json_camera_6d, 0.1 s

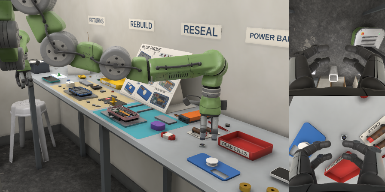R 215 141 1075, -1 96 28, 17 -28 95, 25, tips 18 -21 131, 18 20 131, -18 20 131, -18 -20 131. L -626 -45 1661, 0 96 28, 57 23 -78, 35, tips 18 26 130, 18 -25 130, -18 -25 130, -18 25 131. Base. Camera 485, 0 -96 -28
{"right": {"position": [0.215, 0.141, 1.075], "rotation": [-0.985, -0.060, 0.161, 0.171, -0.278, 0.945], "gripper": 0.025, "thumb": [0.018, -0.021, 0.131], "index": [0.018, 0.020, 0.131], "middle": [-0.018, 0.020, 0.131], "ring": [-0.018, -0.020, 0.131]}, "left": {"position": [-0.626, -0.045, 1.661], "rotation": [0.819, -0.160, 0.552, 0.574, 0.232, -0.785], "gripper": 0.035, "thumb": [0.018, 0.026, 0.130], "index": [0.018, -0.025, 0.130], "middle": [-0.018, -0.025, 0.130], "ring": [-0.018, 0.025, 0.131]}, "base": [0.000, 0.000, 0.000]}

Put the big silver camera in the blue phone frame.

{"right": {"position": [0.214, 0.141, 1.071], "rotation": [-0.896, -0.111, 0.429, 0.443, -0.251, 0.861], "gripper": 0.025, "thumb": [0.018, -0.021, 0.131], "index": [0.018, 0.021, 0.131], "middle": [-0.018, 0.021, 0.131], "ring": [-0.018, -0.021, 0.131]}, "left": {"position": [-0.626, -0.045, 1.661], "rotation": [0.819, -0.159, 0.552, 0.574, 0.231, -0.785], "gripper": 0.035, "thumb": [0.018, 0.026, 0.130], "index": [0.018, -0.025, 0.130], "middle": [-0.018, -0.025, 0.130], "ring": [-0.018, 0.026, 0.130]}, "base": [0.000, 0.000, 0.000]}
